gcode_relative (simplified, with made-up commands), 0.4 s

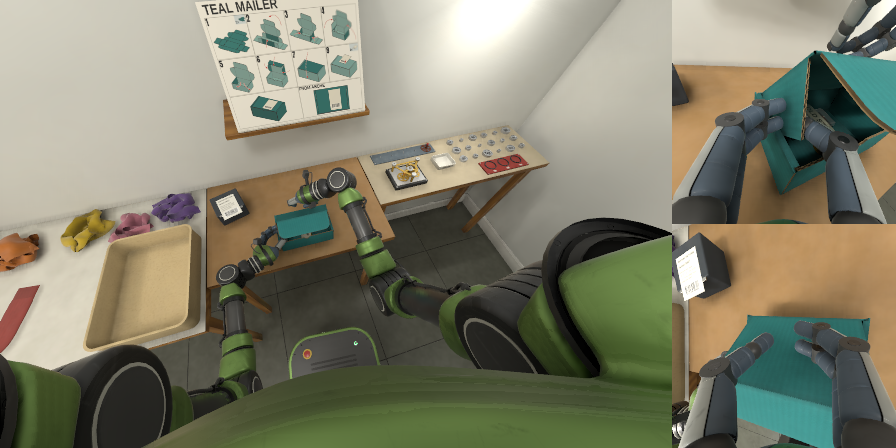R 620 26 166, 39 34 -85, 23 -93 -27, 22, tips 0 -20 145, 12 19 146, -12 19 146. L 560 129 98, 90 -38 -19, -37 -92 11, 0, tips 0 11 145, 12 -6 146, -12 -7 146. Base. Camera 100 -11 851, 51 -10 -86, -19 -98 0

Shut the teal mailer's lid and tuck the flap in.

T1 G91 G1 X-6.7 Y-0.9 Z-6.7 A-0.2 B0.1 C-0.1 S22.7
T2 G91 G1 X-0.1 Y0.0 Z0.1 A0.0 B0.0 C0.0 S0.0
